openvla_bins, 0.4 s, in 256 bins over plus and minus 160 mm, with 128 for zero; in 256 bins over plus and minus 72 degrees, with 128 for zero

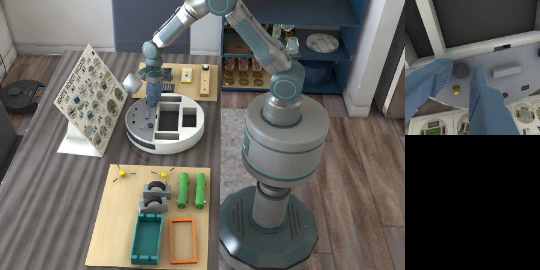R -220 -141 2009, -11 84 53, -44 43 -79, 30. Base. Camera 2103, 2 -74 -67

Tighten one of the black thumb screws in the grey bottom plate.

133 134 134 129 81 86 77 128 128 128
